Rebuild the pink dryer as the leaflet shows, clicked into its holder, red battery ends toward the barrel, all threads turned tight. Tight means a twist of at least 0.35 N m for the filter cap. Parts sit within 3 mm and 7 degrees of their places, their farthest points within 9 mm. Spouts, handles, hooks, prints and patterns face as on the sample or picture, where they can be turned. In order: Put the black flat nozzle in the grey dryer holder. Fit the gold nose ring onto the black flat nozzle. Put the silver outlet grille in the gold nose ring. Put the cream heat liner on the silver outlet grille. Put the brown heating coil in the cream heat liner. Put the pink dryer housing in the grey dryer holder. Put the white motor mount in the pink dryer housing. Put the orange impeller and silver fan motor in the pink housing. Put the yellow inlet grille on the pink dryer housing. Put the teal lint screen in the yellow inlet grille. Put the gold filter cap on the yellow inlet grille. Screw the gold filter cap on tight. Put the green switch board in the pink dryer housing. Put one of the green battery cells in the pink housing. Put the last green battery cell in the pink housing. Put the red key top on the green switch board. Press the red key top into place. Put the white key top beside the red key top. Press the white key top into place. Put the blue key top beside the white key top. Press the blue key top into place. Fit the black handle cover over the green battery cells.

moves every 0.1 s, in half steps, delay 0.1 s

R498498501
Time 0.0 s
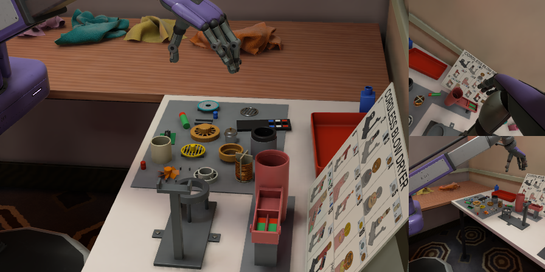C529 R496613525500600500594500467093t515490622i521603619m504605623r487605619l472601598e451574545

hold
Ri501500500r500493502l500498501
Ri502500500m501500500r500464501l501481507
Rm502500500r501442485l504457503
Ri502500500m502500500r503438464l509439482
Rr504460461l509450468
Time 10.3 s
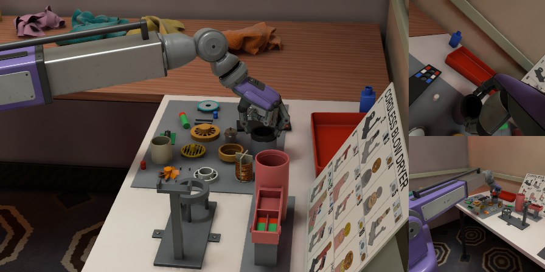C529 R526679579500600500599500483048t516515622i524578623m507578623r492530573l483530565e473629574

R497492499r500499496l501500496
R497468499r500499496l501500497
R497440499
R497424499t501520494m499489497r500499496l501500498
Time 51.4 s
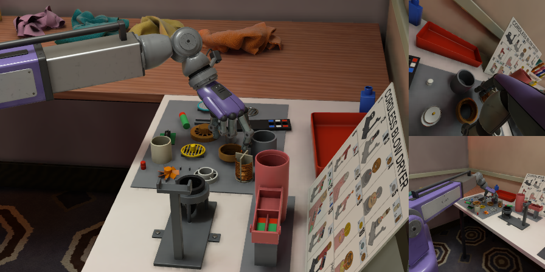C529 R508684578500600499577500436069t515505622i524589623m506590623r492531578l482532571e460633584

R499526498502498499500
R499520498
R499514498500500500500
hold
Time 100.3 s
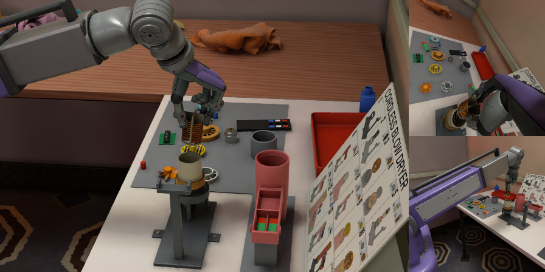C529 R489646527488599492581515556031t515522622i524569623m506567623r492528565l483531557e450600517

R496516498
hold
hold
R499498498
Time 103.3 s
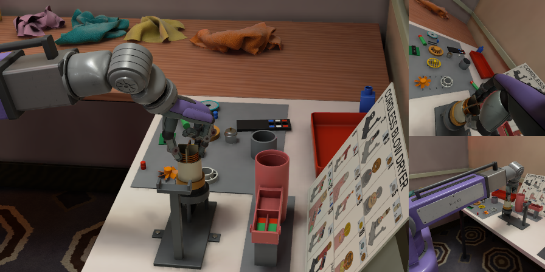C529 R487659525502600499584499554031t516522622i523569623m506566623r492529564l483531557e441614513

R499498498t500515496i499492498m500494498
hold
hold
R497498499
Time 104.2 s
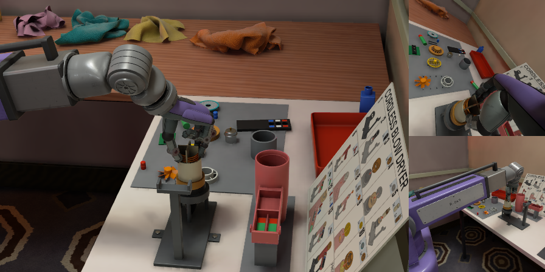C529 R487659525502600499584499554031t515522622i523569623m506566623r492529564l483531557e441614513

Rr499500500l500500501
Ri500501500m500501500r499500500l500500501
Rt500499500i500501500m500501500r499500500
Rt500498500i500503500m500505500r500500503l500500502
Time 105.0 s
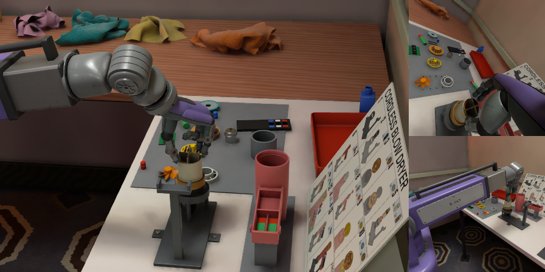C529 R487659525502600499584499554048t515515622i523578623m506578623r492529571l482531563e441614513

Rm500502500r500501503l500501502
Rr500501503l500501502
Rr500501503l500501505
hold
hold
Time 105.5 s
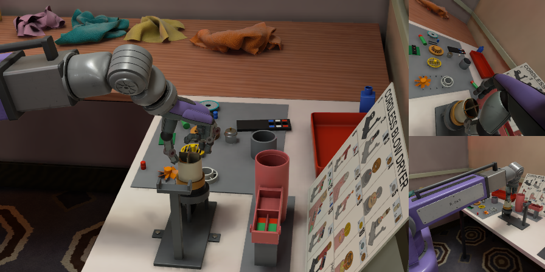C529 R487659525502600499584499555053t515513622i523581623m506581623r491531577l482532568e441614513

R499480498t500498500i500503500m500503500
R503462498500502500500t500494500i500506500m500506500l500500501
R524454496500510500500t500491500i500509500m500509500
R551460493500518500500t500489500i500510499m500511500
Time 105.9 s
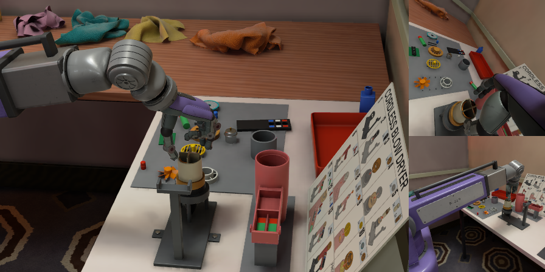C529 R487656525502600499584499554057t515511622i523583623m506584623r492531578l482533570e441611513

R576470491502528499500m500508500
R587480491502536499500
R587492491500540500500m500501500
R582498490500540500500
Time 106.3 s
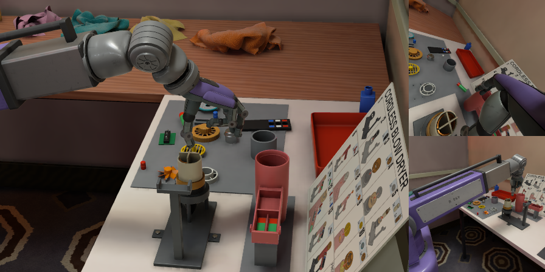C529 R503650523501600499593500536078t515501622i523593622m506594623r492531578l482532570e455605516

R574502489500540500500
R566504491501540497500
R555508493501540497500
R544510495500538500500
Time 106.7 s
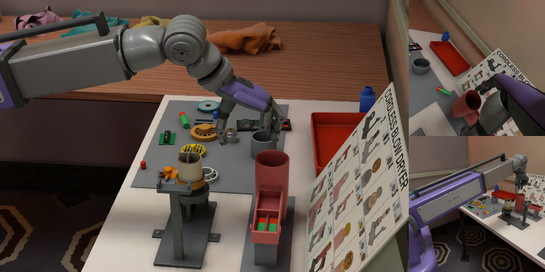C529 R516650522500600499599500512078t515501622i523593622m506594623r492531578l482532570e464605519

R533510495500534500500
R523508495499528498500
R512504497499520498500
R506502498500512500500
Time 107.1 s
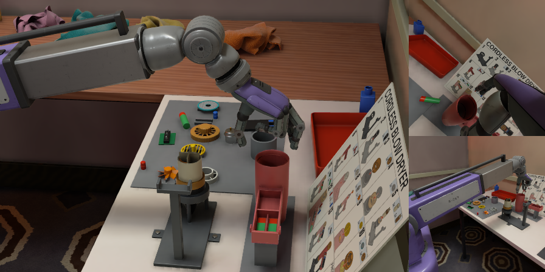C529 R524653521500600500599500487078t515501622i523593622m506594623r492531578l482532570e471607524

R502500499500506500500
R499498498
hold
hold
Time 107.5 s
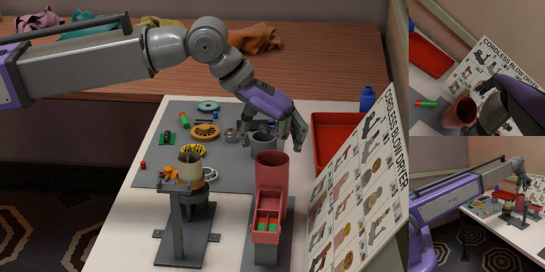C529 R525653521500600500599500483078t515501622i523593622m506594623r492531578l482532570e472608525

hold
R499498498502502499500
hold
hold
hold
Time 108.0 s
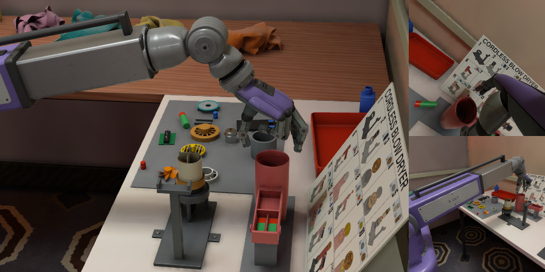C529 R525653521500600500598500482078t515501622i523593622m506594623r492531578l482532570e472608524

R496510501
R497524502500498500500
R498534504
R497534502
R498528501
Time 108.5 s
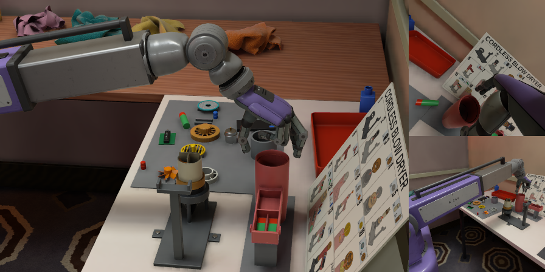C529 R525657521500600500599500483078t515501622i523593622m506594623r492531578l482532570e472611525

R497524499
R497518499
R497512499
R499504498
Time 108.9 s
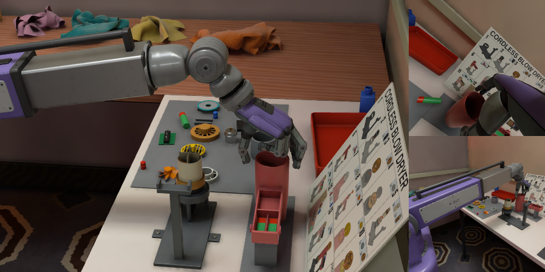C529 R525663522500600500599500483078t515501622i523593622m506594623r492531578l482532570e472617525

hold
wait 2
R497498499t500504500i500497501m500497500
Rt500505500i500495501m500495500
hold
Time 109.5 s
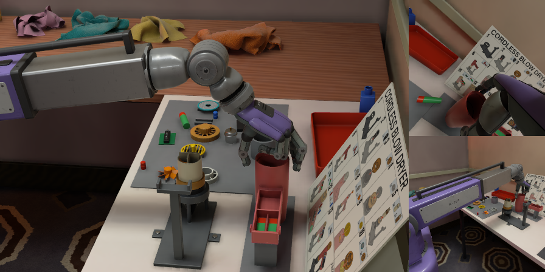C529 R525664521500600500599500483077t515501622i523593622m506594623r492531578l482532570e472617525

Rt500504500i500495501m500495500
Rm500495500
Rt500502500m500495500
Rt500502500m500495500
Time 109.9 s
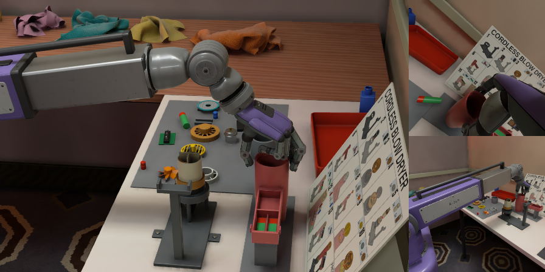C529 R525664522500600500599500483066t515507622i523587623m506587623r492531578l482532570e472617525

Rt500503500m500495500
Rt500504500m500495500
Rt500500499i500504500m500499500
Rt501517498i500496500m500492498r500500498l501500499
Rt502534493i499486501m500483496r500499496l501499496
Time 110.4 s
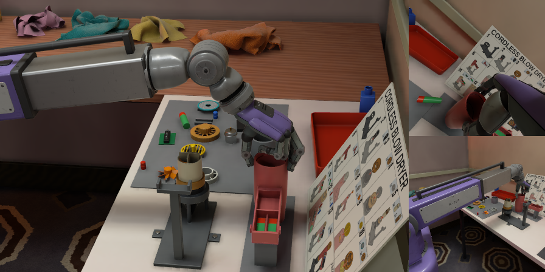C529 R525664522500600500599500483061t515508622i523586623m506583623r492531578l482532570e472617525

Rt504544487i499478500m500476493
Rm499474493r500499496l502499496
Rt503543485i498480499m499473492r500499496l502500496
Rr500499496l501500496
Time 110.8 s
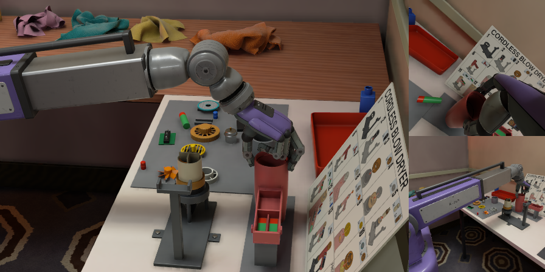C529 R525664522500600500599500483056t515512622i524583624m506583623r492530575l483531566e472617525

R496494498r500499496l501499496
R497480499r500499496l500499496
R497460499t504544484i499482499r500499496l500500496
R494438499
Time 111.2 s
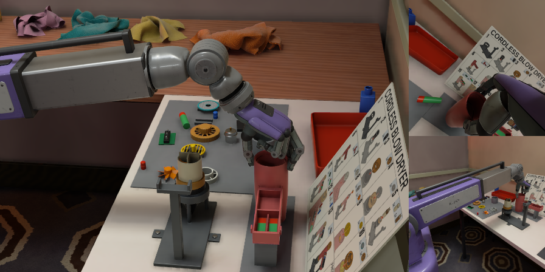C529 R525662522500600500599500483055t515512623i523582624m505582623r492529570l484530560e472614525

R492424498r500499496l500500498
R483408499
R471400503r500500496
R452396503
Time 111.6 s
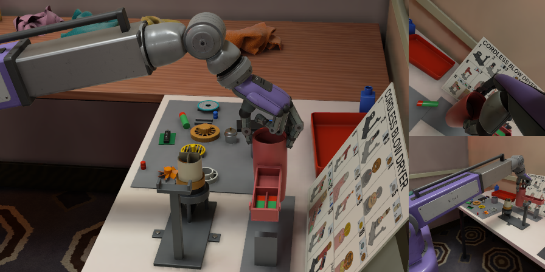C529 R524649522500600500599500483055t515512623i524582624m506582623r492528566l483531557e471604525

R437404506
R420416505
R409432507
R402452507499500503500
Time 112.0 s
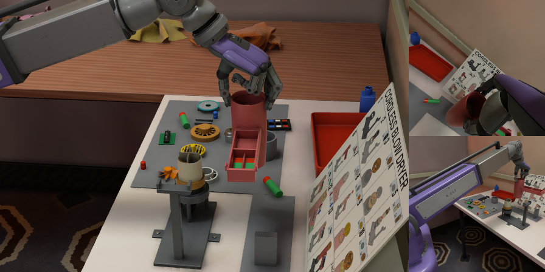C529 R512630523500600500599500483055t515512623i524582624m506582623r492528565l483531557e460589526

R402470507
R412488508
R427504505
R447514503
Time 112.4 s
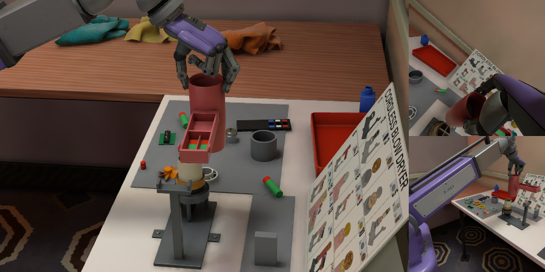C529 R494624524500600500599500483055t515512623i524582624m506582623r492528565l483531557e443584528

R467516500
R483508499
R493502500
R497498499501500502500
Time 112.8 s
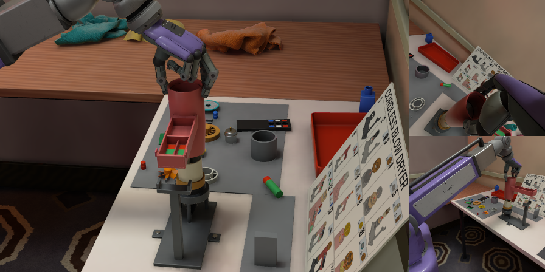C529 R486626525499600500599501483055t515512623i524582624m506582623r492528565l483531557e436587529

hold
hold
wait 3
R499500498
R499504503497502499500
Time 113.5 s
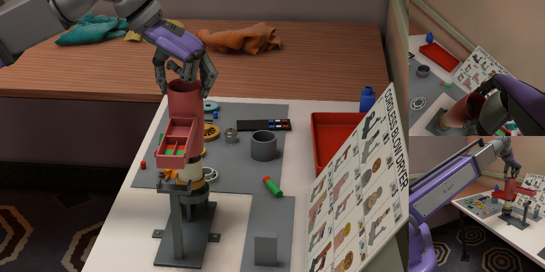C529 R486626525499600500599501483055t515512623i524582624m506582623r492528565l483531557e436586528

R501508504496504501500
R499508503
R498510501500502500500
R497510499
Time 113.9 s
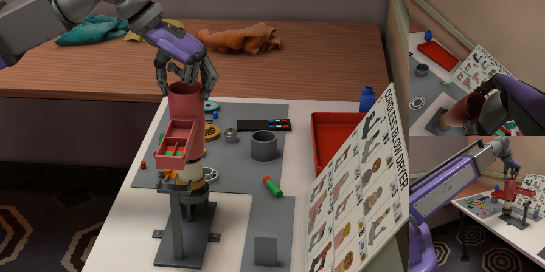C529 R487628526498600499598501481055t515512623i524582624m506582623r492528565l483531557e437588530

R497510499
R499508498
R499510498t502543484i498482499m500474493r500501498
R499510498
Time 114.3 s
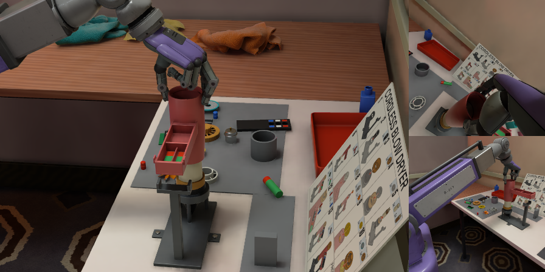C529 R487631526498600499598501481055t515512623i524582624m506582623r492528565l483531557e436590530

R497510499
R497510499
R497510499
R499510498
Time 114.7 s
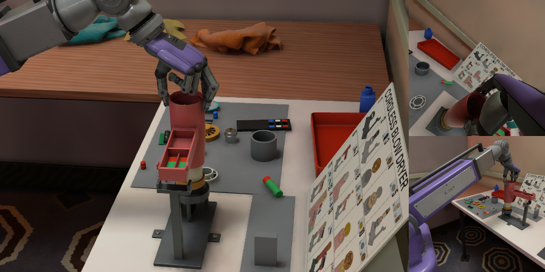C529 R487633526498600499598501481055t514512623i523582624m506583623r492529564l483531557e436592530

R499508498
R498510497
R496510498
R497510499t505543484m500473492
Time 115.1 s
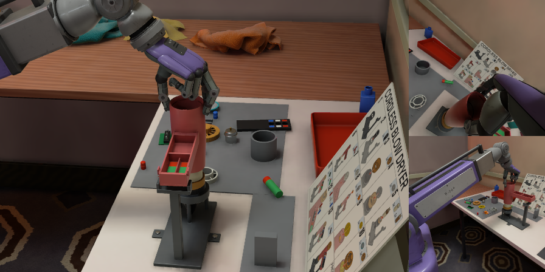C529 R487636526498600499598501481055t513512623i523582624m506583623r492529564l483531557e436594530

R497510499
R499510498
R499510498
R499510498
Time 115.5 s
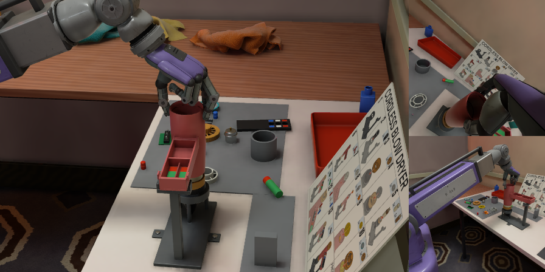C529 R487638526498600499598501481055t514512623i524582624m507583623r492529564l483531557e436597530

R497510499
R498494497
hold
R499494496
